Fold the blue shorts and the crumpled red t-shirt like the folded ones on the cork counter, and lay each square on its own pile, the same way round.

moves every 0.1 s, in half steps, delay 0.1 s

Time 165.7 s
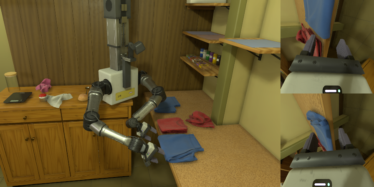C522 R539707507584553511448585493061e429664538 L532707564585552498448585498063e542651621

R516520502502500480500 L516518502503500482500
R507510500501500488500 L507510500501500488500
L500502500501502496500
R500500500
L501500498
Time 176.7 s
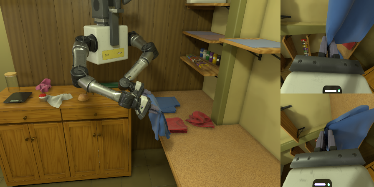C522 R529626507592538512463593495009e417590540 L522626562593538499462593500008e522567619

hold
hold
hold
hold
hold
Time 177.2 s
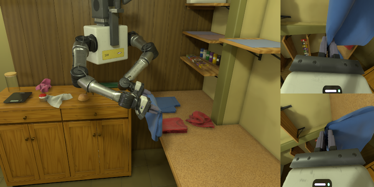C522 R529626507592538512463593495009e417590540 L522626562593538499462593500008e522567619

hold
hold
hold
hold
hold
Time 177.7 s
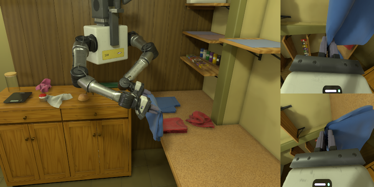C522 R529626507592538512463593495009e417590540 L522626562593538499462593500008e522567619

hold
hold
hold
hold
hold
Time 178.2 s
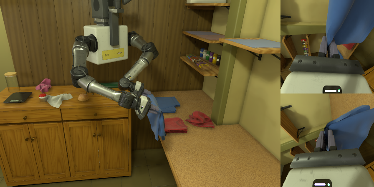C522 R529626507592538512463593495009e417590540 L522626562593538499462593500008e522567619

hold
hold
hold
hold
hold
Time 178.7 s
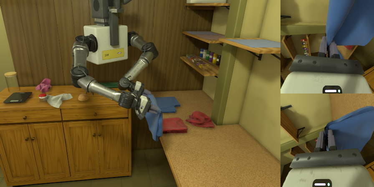C522 R529626507592538512463593495009e417590540 L522626562593538499462593500008e522567619

hold
hold
hold
hold
hold
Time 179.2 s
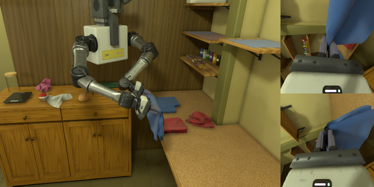C522 R529626507592538512463593495009e417590540 L522626562593538499462593500008e522567619

hold
hold
hold
hold
hold
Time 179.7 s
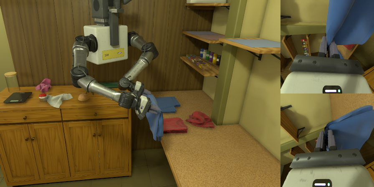C522 R529626507592538512463593495009e417590540 L522626562593538499462593500008e522567619

hold
hold
hold
hold
hold
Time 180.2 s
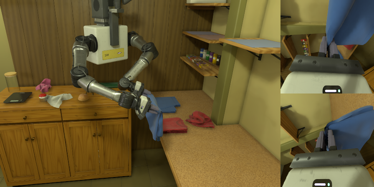C522 R529626507592538512463593495009e417590540 L522626562593538499462593500008e522567619

hold
hold
hold
hold
hold
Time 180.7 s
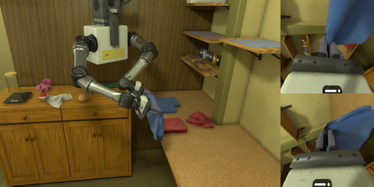C522 R529626507592538512463593495009e417590540 L522626562593538499462593500008e522567619

hold
hold
hold
hold
hold
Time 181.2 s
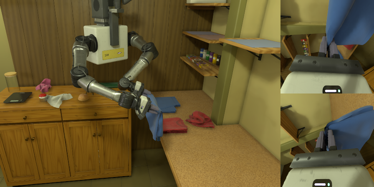C522 R529626507592538512463593495009e417590540 L522626562593538499462593500008e522567619

hold
hold
hold
hold
hold
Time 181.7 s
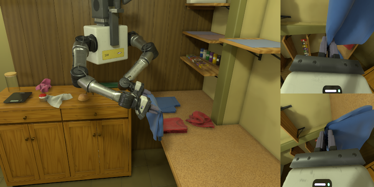C522 R529626507592538512463593495009e417590540 L522626562593538499462593500008e522567619

hold
hold
hold
hold
hold
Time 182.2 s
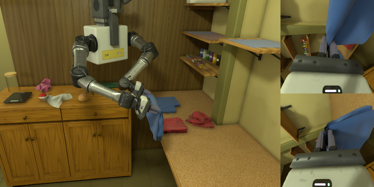C522 R529626507592538512463593495009e417590540 L522626562593538499462593500008e522567619

hold
R500498507500508497500 L509498509500508497500
R499498514500518497500 L517498517500518497500
R498500520500522497500 L524498525500520497500
R498498523499520494500 L526498526499520494500
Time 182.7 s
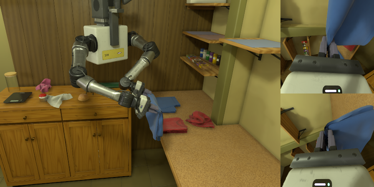C522 R529626509593537506463593497009e414589539 L524626564593537492463593503008e526565620

R496498529499520494500 L527500527499520494500
R495498534499520494500 L529500531499520494500
R495496534499520494500 L534498532498520496500
R496500536500520497500e501468491 L535498533500520497500e540470524
R495500538500520497500e515444489 L537498534501520496500e536470521
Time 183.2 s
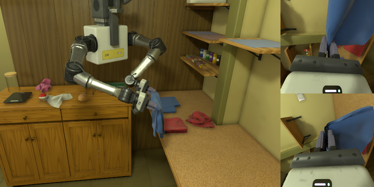C522 R528625517594532487468595503009e410581536 L531626572591533474468594508008e537559626

R491500540500520497500 L539498535499520494500e536472526
R492494541499520494500 L540498534499520494500
R495500548501520496500 L540498534499518494500
R495500551499520494500 L542500535499520494500e545486537
R495498548498520496500 L541498532499520494500e555500550
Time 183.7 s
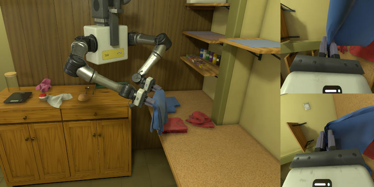C522 R526625528591529470472596508007e413571535 L542625582586529457474596513008e547552633

R497500549500522497500e526502504 L541500532500520497500e556504555
R498498550501522496500e533506506 L539500531500520497500e556504555
R502494548499520494500 L539496528499520494500e553504560
R504502550498518496500 L536502528499520494500e551510563
R511500553501512498500 L542498535500512497500e550514571
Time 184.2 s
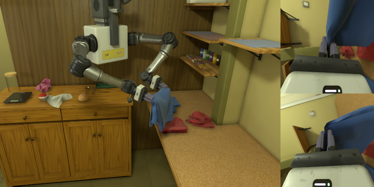C522 R525625542584525452478597512007e420573536 L553625590577526441480597517008e562552648

R526496553502504501500 L549496538502504501500e552518582
R540500554502500504500 L555500544502500504500e553522595
R554502556503500502500 L561500552502500504500e551524608
R566498555503500502500 L568498556502500504500e546526624
R572498557502500504500 L571498556e539530631
